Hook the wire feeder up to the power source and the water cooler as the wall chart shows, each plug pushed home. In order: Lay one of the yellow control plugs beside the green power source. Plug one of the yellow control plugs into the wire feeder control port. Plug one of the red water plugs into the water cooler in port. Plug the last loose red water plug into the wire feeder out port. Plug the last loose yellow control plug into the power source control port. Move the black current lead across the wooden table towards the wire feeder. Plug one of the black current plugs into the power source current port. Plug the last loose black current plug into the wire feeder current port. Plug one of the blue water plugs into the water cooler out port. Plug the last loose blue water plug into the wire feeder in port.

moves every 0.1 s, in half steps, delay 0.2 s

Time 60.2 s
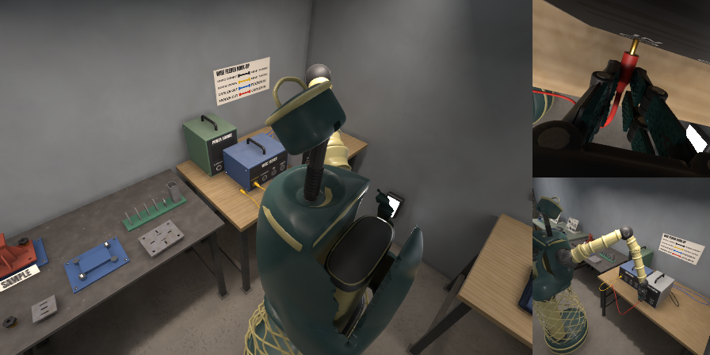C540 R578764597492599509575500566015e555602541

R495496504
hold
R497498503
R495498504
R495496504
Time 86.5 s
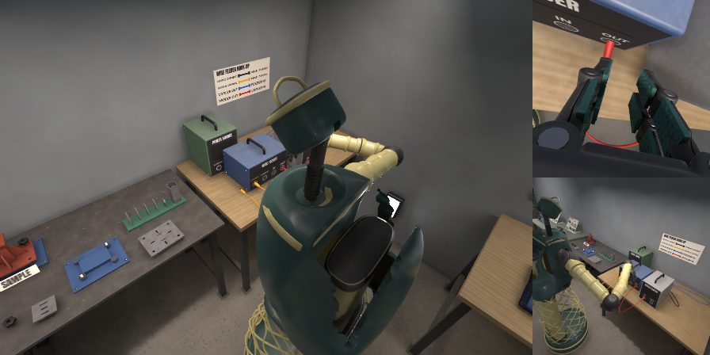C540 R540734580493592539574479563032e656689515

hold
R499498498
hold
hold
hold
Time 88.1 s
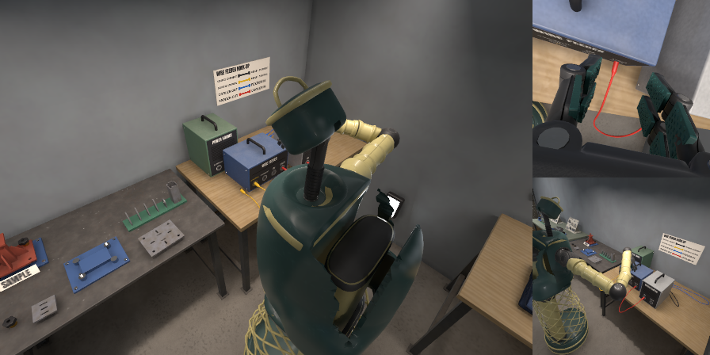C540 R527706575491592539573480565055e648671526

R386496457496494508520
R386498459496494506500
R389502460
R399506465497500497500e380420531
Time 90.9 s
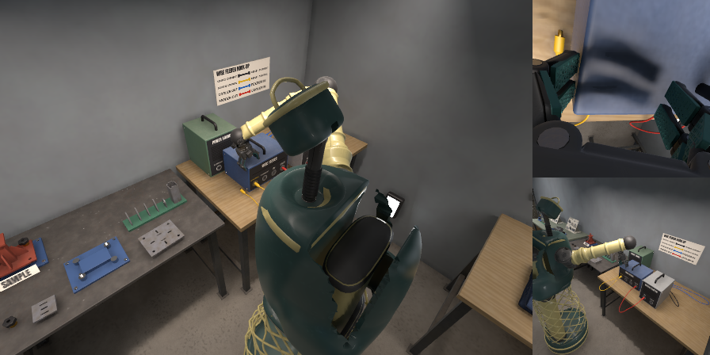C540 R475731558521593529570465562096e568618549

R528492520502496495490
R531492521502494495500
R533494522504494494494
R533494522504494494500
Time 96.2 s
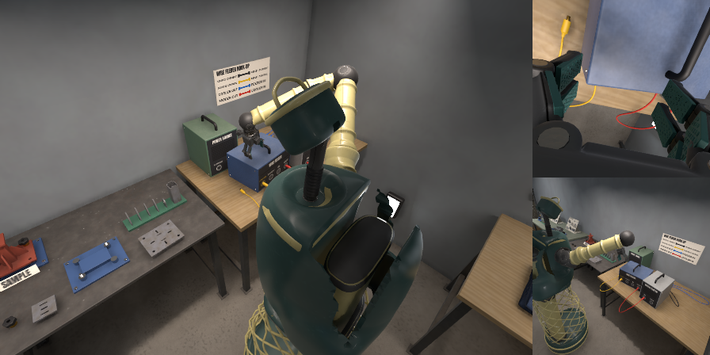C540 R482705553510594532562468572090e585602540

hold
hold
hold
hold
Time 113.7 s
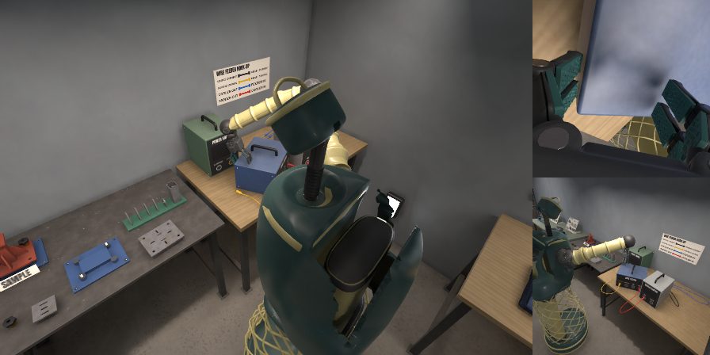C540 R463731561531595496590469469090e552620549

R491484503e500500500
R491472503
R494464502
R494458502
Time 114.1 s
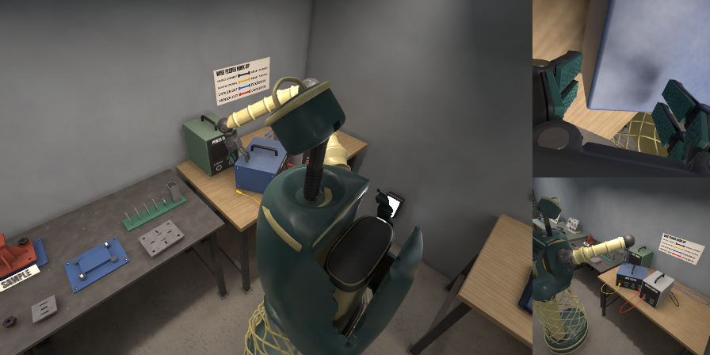C540 R461728561531595496590469469090e550620549

R494458500
R496466499e505490496
R498476501e506498500
hold
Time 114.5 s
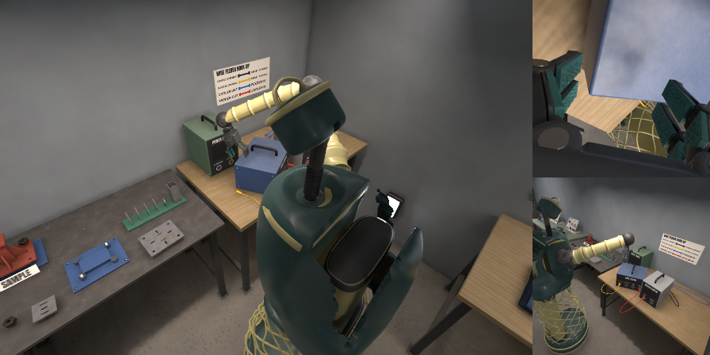C540 R459720562531595496590469469090e550616548

R500496500
R499498498
hold
hold
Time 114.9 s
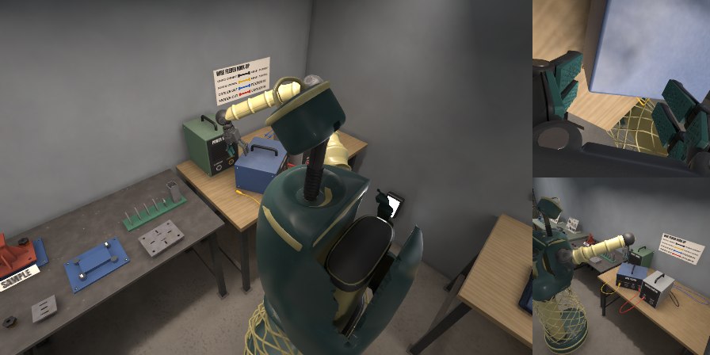C540 R460718562531595496590469469090e551616548

hold
hold
R499498498
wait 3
R500466500503500503500
R499436496508498510492
R499430479519496530500e579466490
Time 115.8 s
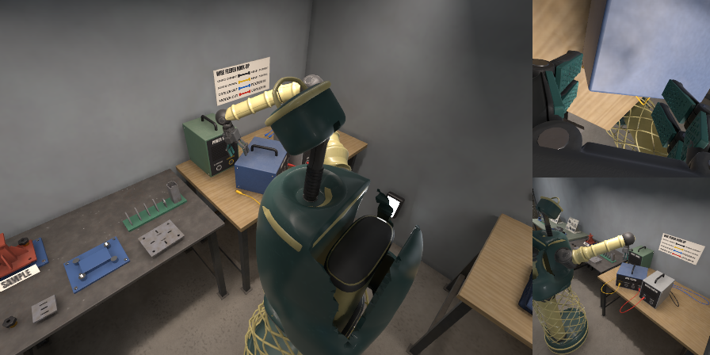C540 R459717562531595496590469469090e551616547

R498444458531492548485e618476491
R501468441535490558500e626490490
R497500425532490557489e608510494
R494546422525492547500e567528504
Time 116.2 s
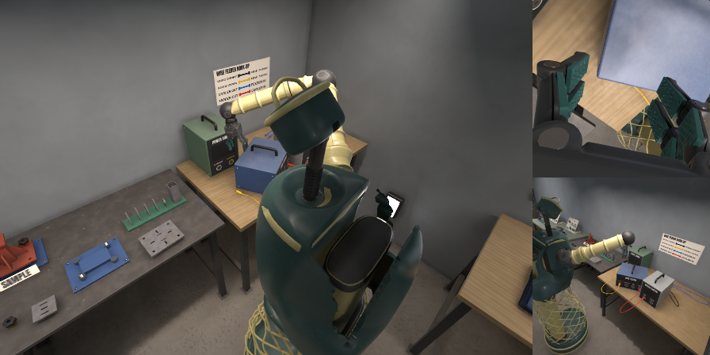C540 R459704558511599511595493469075e567609545

R492584427516492533490e522538514
R492600439510478511500e481534517
R493598456510462492500
R493584467508454480500
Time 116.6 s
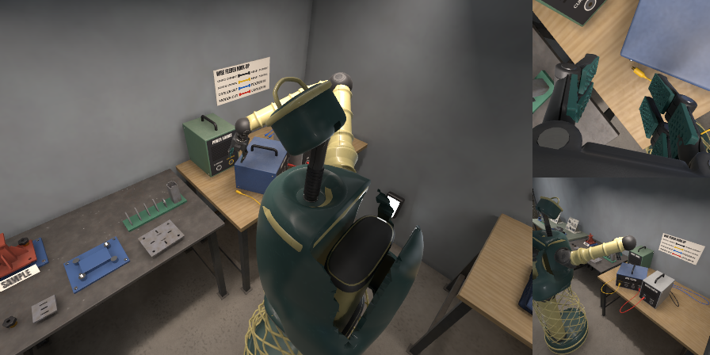C540 R458712542475592530592532478055e582613546

R491568469507450470500
R491560469506448462500e406486497
R491558469505446460503e401490494
R495560472503444461503e402496492
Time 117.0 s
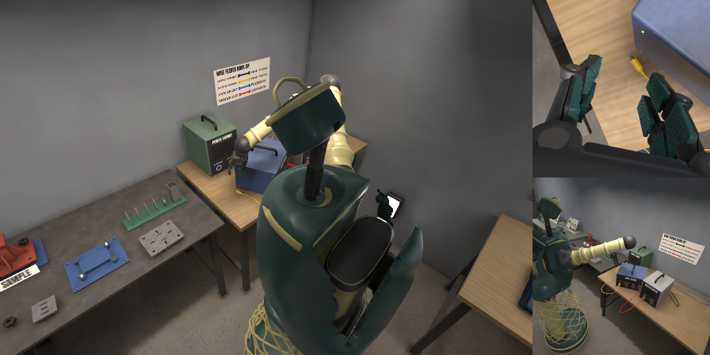C540 R457731534478594528597519512055e567614547

R497562480504442463503e408502491
R503566497502440470495e436516499
R510566518499440477500e466528505
R520560540495450487500
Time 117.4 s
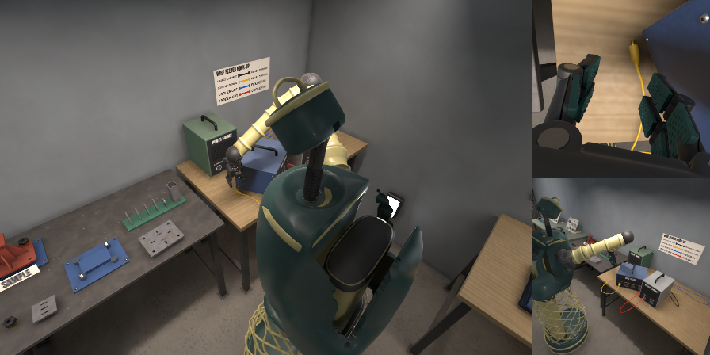C540 R455745528496596526584490553058e546613546

R524550551496462495500
R518542534498476501500
R508534510499488503500
R501518497
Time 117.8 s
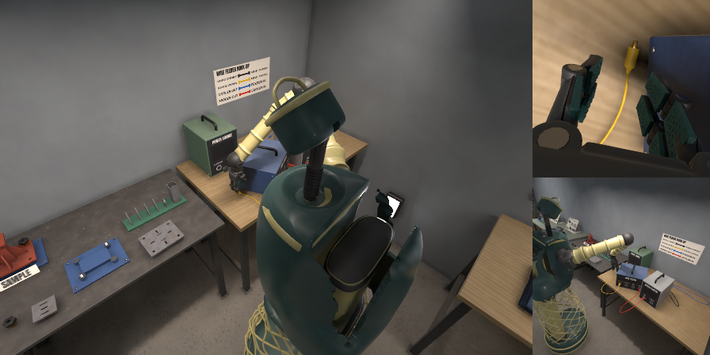C540 R459758536498597523557482581053e544619548

R499504498
R499500498502500499500
hold
R500500500500500500500
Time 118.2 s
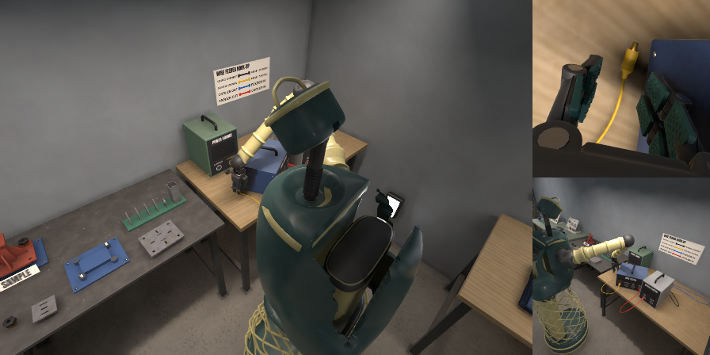C540 R460763537496597522552483584053e544622549

R500502500500500500491
R503514508e502518506
R503530516501502502486
R503544516
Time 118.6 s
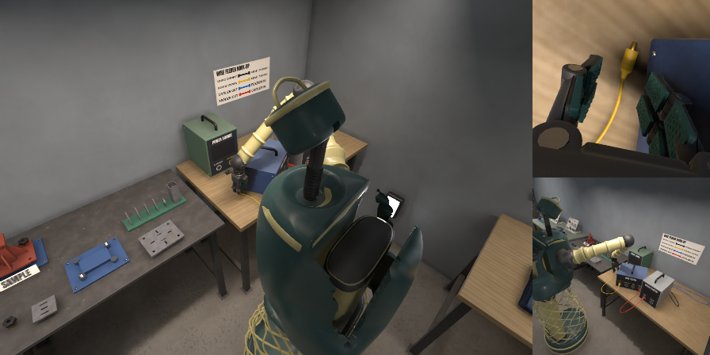C540 R460764537496597523552483584052e544622549

R502546512501502502500
R502538506
R501524502
R500516500
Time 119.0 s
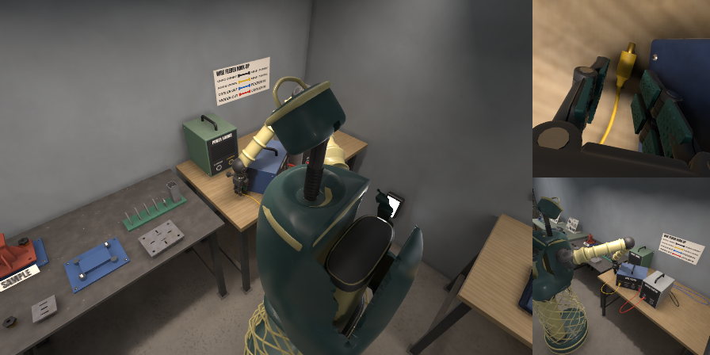C540 R461772541495597523553483583038e543628551

R500514500
hold
R502504499500500500462
hold
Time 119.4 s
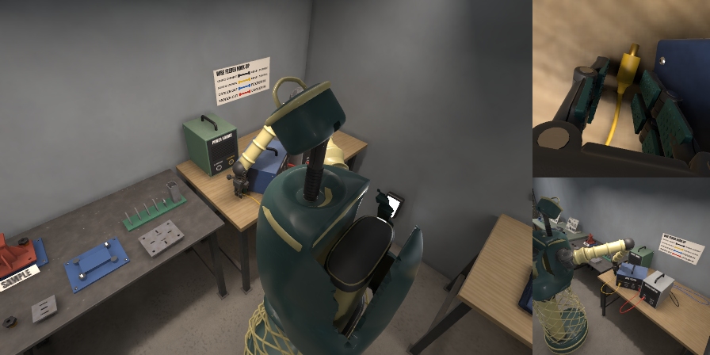C540 R460777541495597523553483583038e541631551

hold
hold
hold
R499502498
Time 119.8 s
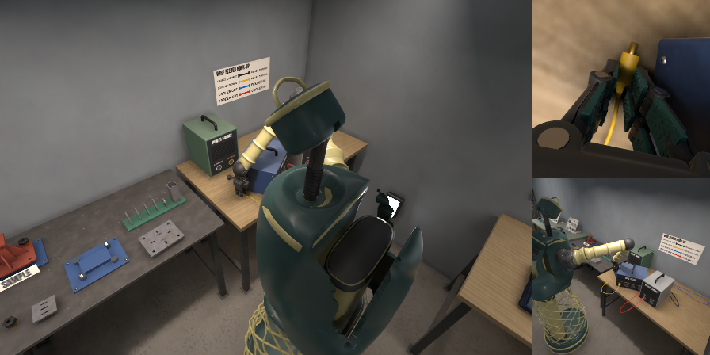C540 R461777541495597523553484583018e541631551

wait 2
R485494486491504505500e512508504
R472488474482508510500
R469494472481508511500
R473504478482508510514
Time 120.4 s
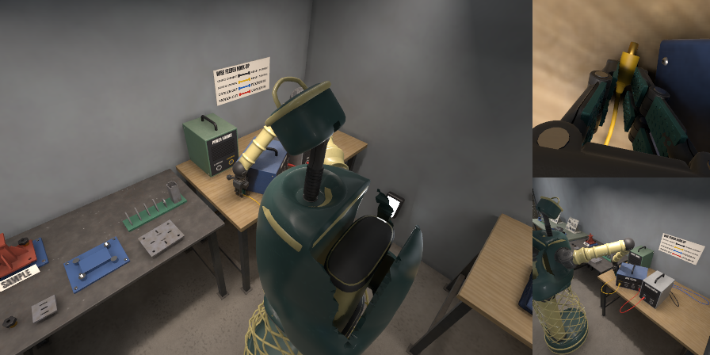C540 R459776540494598521555486582018e542632552

R483506487490506508507
hold
R499498498498500501500
R500500500
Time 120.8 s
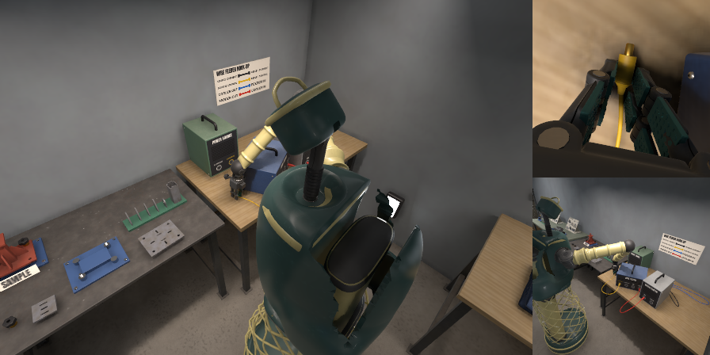C540 R454777535488599510560499580029e544635553

R500504500
R500510500
R499508498
hold
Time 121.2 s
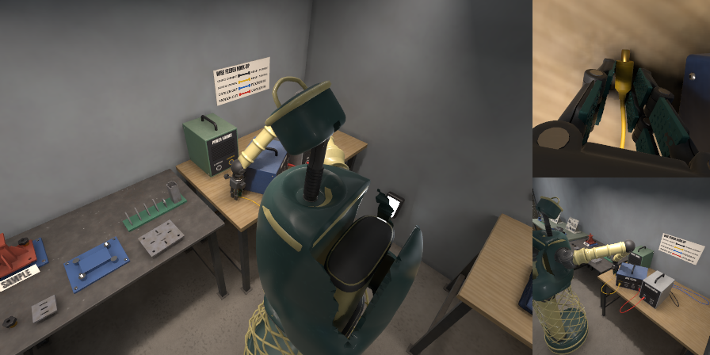C540 R454777535488599509560500580025e544635553

hold
R499502498500500500475
hold
hold
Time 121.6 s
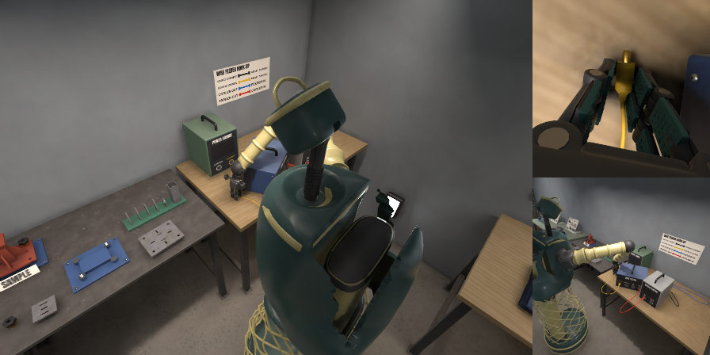C540 R454778535488599509560500580025e543635553

R500502500
hold
hold
R497472497e515488499
R491440493501500502500e524468496
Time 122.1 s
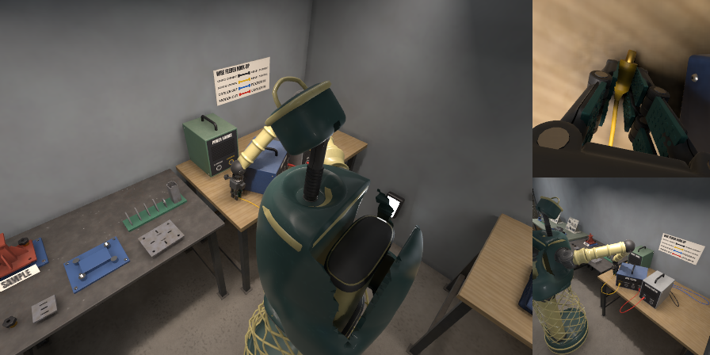C540 R454778535488599509560500580018e543635553

R483414489506500504500e518452490
R471408491513500506500e503446484
R445436523529498498500e447452476
R420476563543498489500e385468466
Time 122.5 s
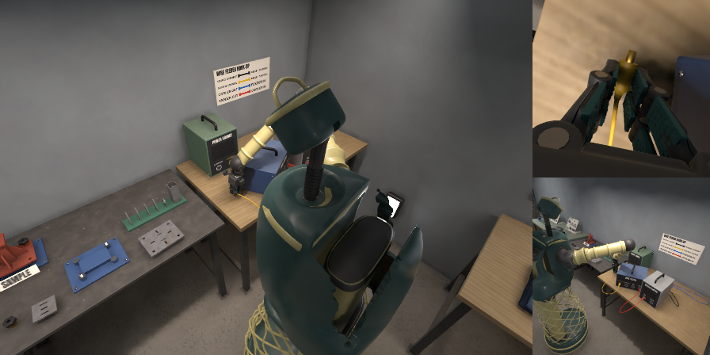C540 R452766534486598511560500580018e547629552

R415508591550498479500e347486455
R428524603550496468500e336508449
R457524610551496463500e353518447
R488520608550498462500e375528450
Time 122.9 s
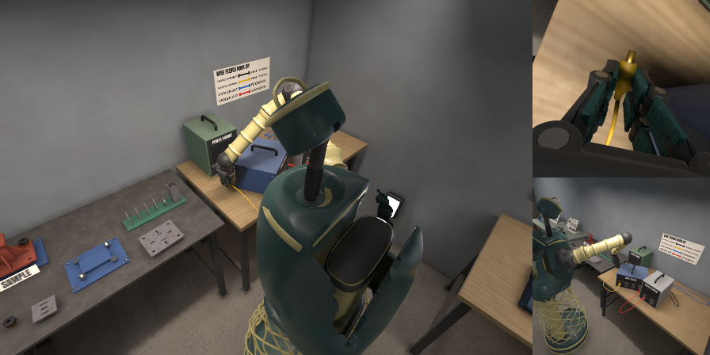C540 R437759546492593537557474578018e527622545

R508514590546504461500e393534452
R517508568543510464500e406536454
R521504556539512465500e416546459
R524504551537514466500e426552462
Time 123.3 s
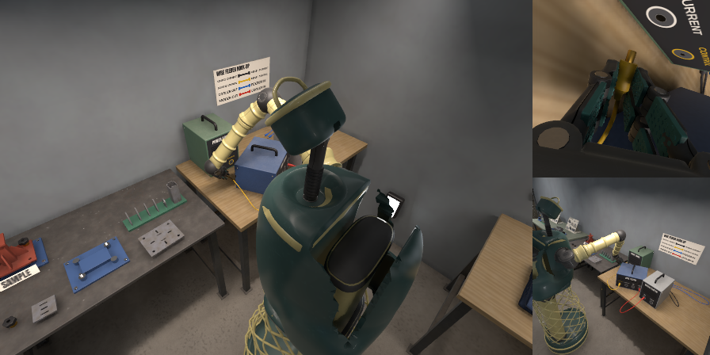C540 R433763566513576564545438564018e499627534

R527506554534518469500e436564469
R530508557531520472500e450570477
R533512558528518476500e463570483
R535512558523514480500e476566491
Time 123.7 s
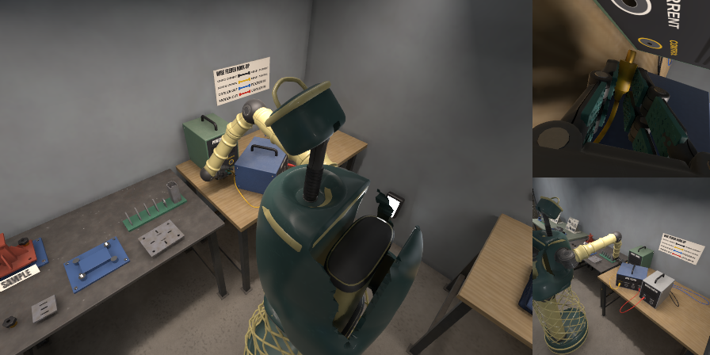C540 R438764580540546579530412537018e484638527

R535514553514508487500e494546500
R530512543506502494500e505528509
R517506524
hold
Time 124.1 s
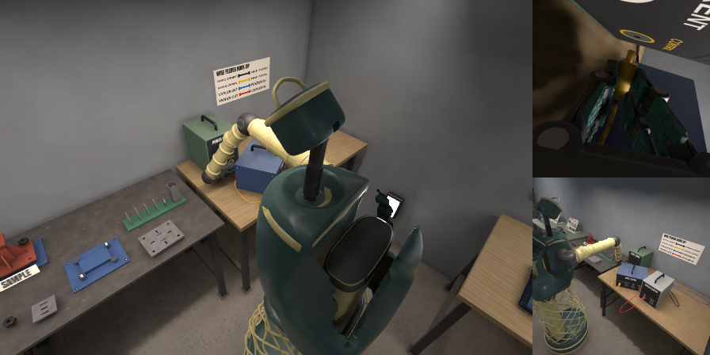C540 R445767593554527580520404519018e479652525

R500498500
hold
hold
hold
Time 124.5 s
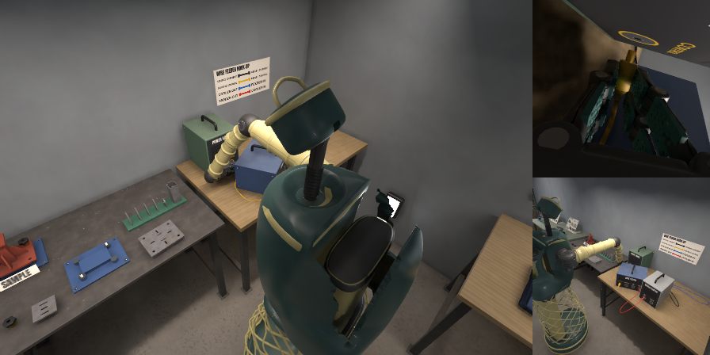C540 R447768596554526580519404518018e479653526

hold
R501500502
hold
R502500499
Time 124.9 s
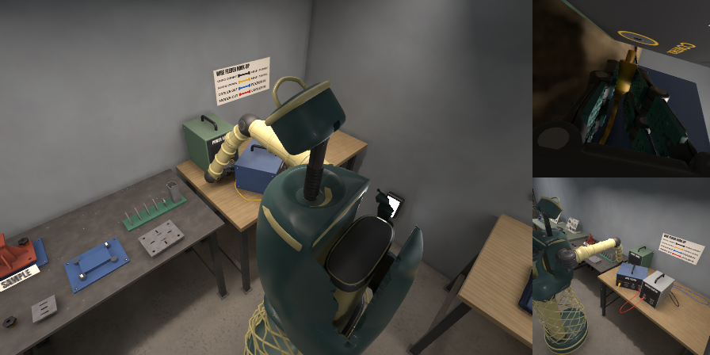C540 R448768596554526580519404518018e480653526

hold
hold
hold
hold
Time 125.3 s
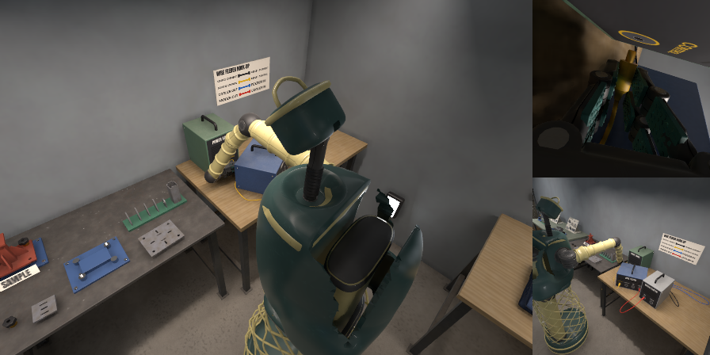C540 R448768596554526580519404518018e480653526

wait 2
R496498501503500501500
R494496502
R492496501
R492496501
R494498500
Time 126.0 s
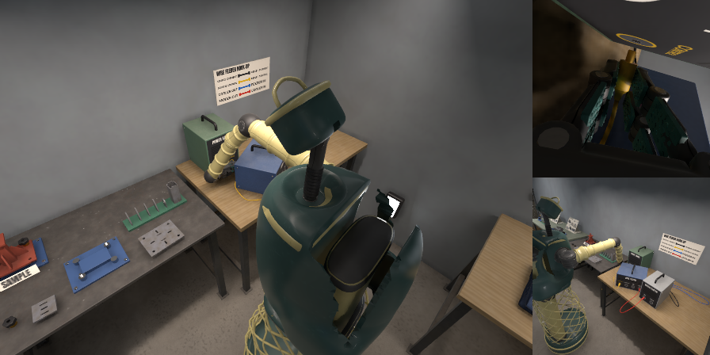C540 R447768597554525580519403517018e479653526

R494498502
R493498504
R493498504
R495500504
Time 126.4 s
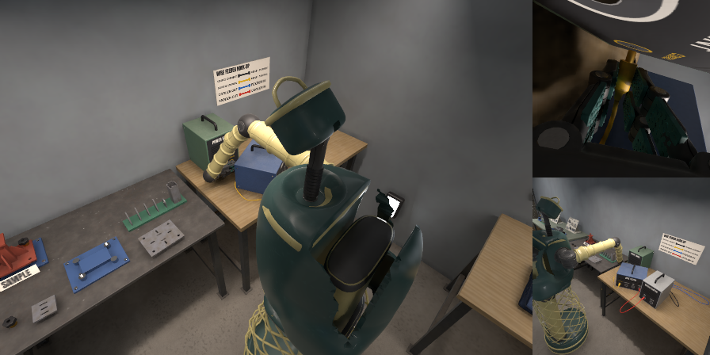C540 R445767597554525580519403517018e479654526

R495498504
R492496503
R491496503
R490496501
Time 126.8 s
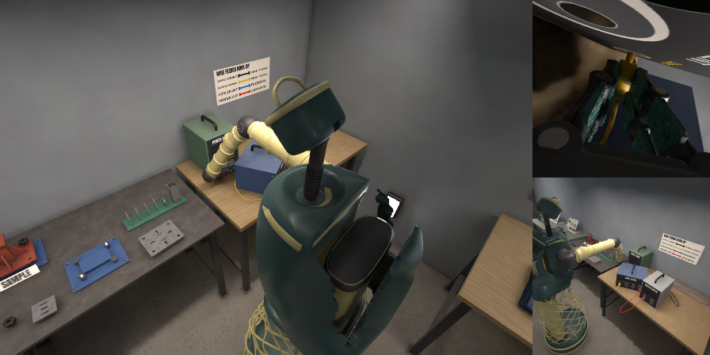C540 R444768598554526580519403518018e478655525

R490496501
R489496504
R487496506
R487496506
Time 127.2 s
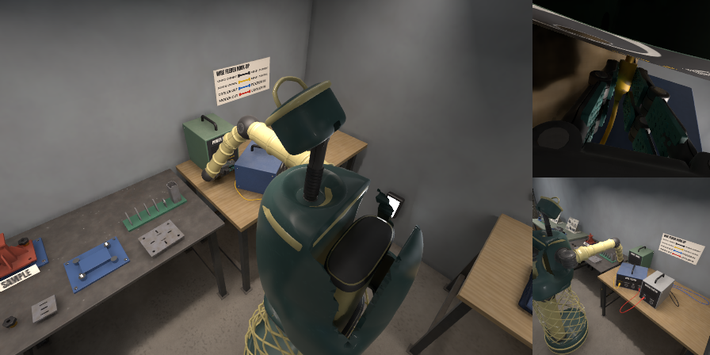C540 R444768599555526579519403518018e478656525

R486496509
R486496509
R488496508
R488496508503496501500
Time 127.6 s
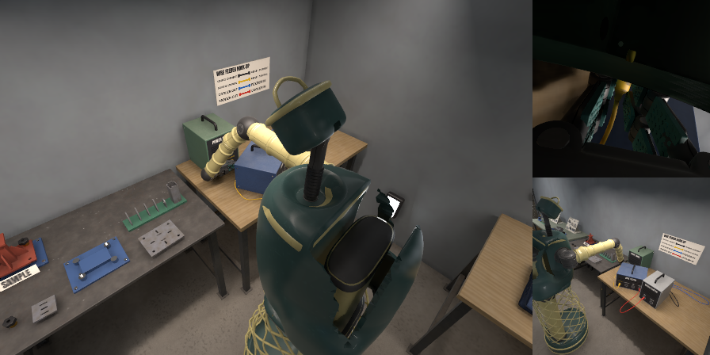C540 R443767600556526579519403518018e477657525

hold
hold
R495498504
R502498499e506490504
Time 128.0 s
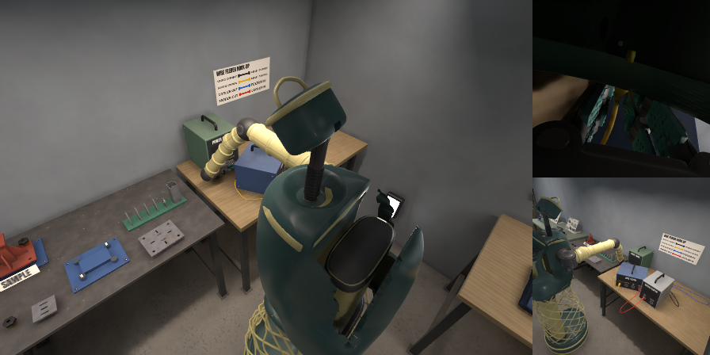C540 R443767600556525579519403517018e477657524

R503498497e508490506
hold
hold
R499498496500500500517
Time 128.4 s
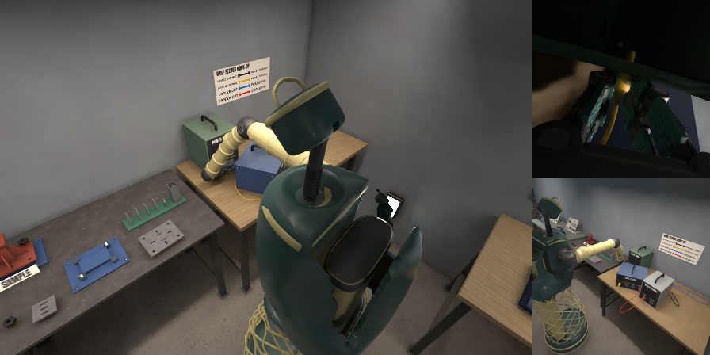C540 R443768600555525580519403517018e478656525

hold
hold
hold
R496498495
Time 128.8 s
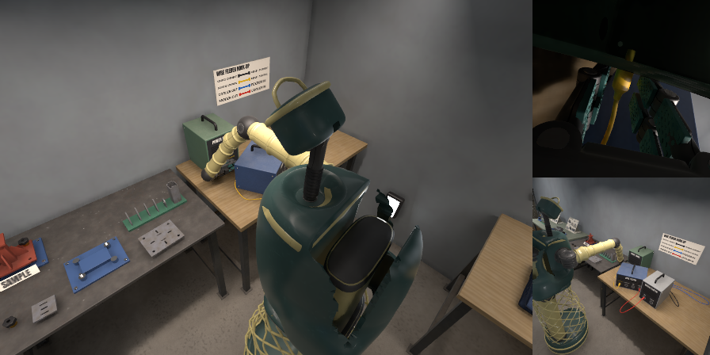C540 R443767599555525580519403517033e478656525

R487494486
R480490477
R479488476500498500500
R479488476497496503500
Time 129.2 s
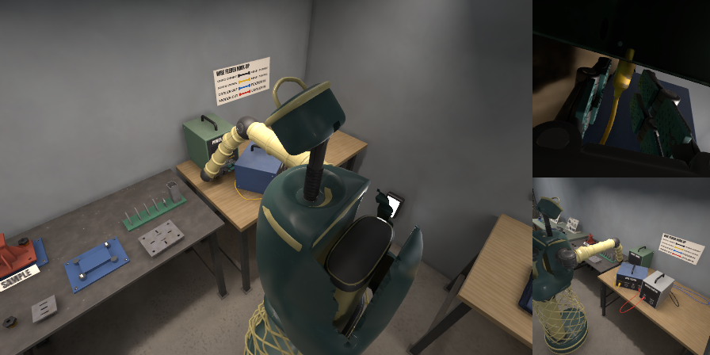C540 R441767597555525580519403517035e477656524

R478488474493496504500e504476501
R478486472490496508500
R477486470487492511500
R477484470483490512500
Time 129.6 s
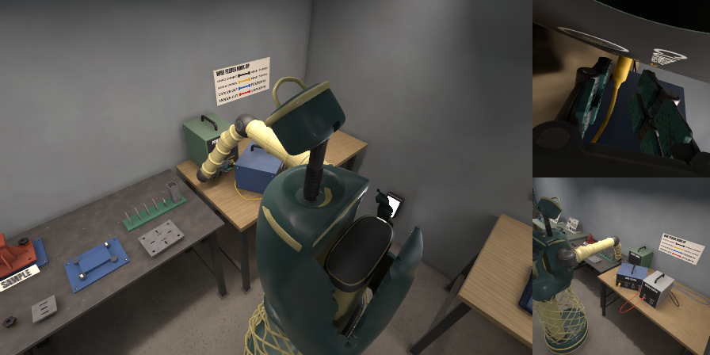C540 R436764592552530580521405521035e476652523

R481480470482490515500
R488474472481488517500
R499468473476486521500e561426530
R511458475472486522500e586418540
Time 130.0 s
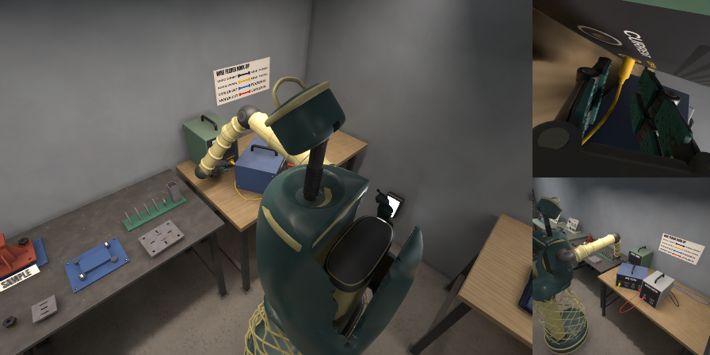C540 R431760585541544580529411535035e479641524

R517448477472486524500e601416541
R523442480476488523500
R530440481482494517500
R537428483489498512504e582430512
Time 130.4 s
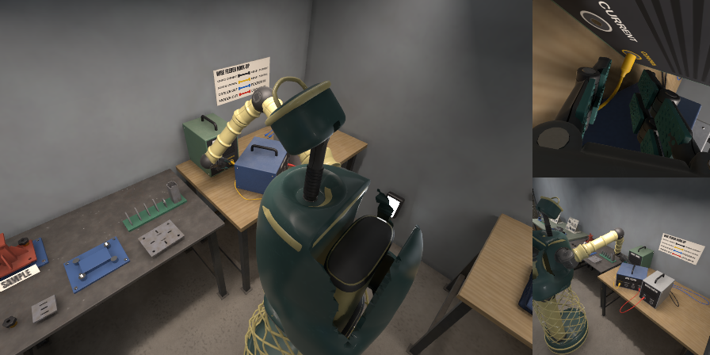C540 R434750580523565573538425554035e496624531

R545412484493502511500e592428509
R550406487491504516504e607430510
R549412489487506524500e623440513
R549416489482506527504e641452515
